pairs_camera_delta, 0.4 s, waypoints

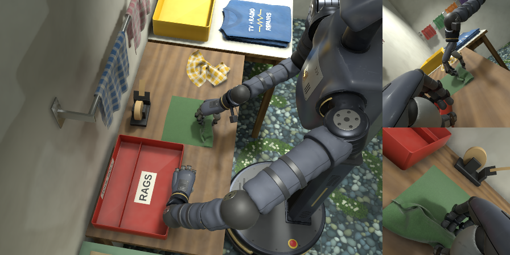R 68 -20 1563, -7 54 84, -99 -11 -1, 30, tips 16 25 124, 20 69 125, 4 71 125, -12 67 121, -27 67 110. L -3 188 1343, 7 6 100, -20 98 -5, 11, tips 15 -34 124, 21 -60 125, 4 -60 125, -12 -60 121, -28 -63 110. Base. Camera 2099, 3 -54 -84

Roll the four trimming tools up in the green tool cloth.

R: position x=+2 y=+3 z=+7 rotation rx=+0.2 ry=+0.7 rz=-0.4 grip=-15 thumb thumb_x=+0 thumb_y=+4 thumb_z=-1 index index_x=+0 index_y=-4 index_z=+0 middle middle_x=+0 middle_y=-2 middle_z=+0 ring ring_x=-1 ring_y=-1 ring_z=+0 little little_x=+0 little_y=+1 little_z=+0 | L: position x=+0 y=+0 z=+1 grip=+1 thumb thumb_x=+0 thumb_y=+0 thumb_z=+0 index index_x=+0 index_y=+1 index_z=+0 middle middle_x=+0 middle_y=+0 middle_z=+0 ring ring_x=+0 ring_y=+0 ring_z=+0 little little_x=+0 little_y=+0 little_z=+0
